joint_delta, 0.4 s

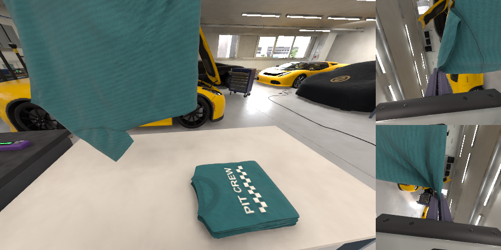R joints 153 6 -94 55 82 -65 -41, 552 7 802, 98 17 -9, 8 2 100, 4. L joints 144 39 -65 38 -124 74 91, 553 532 827, 96 26 -9, -9 -2 -100, 3. Torso joints 343. Base. Head 7 29. Camera 161 12 539, 87 11 -48, 12 -99 0

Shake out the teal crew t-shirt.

R501503501502501499500497 L500500500502499499502497 B488502379 E501500
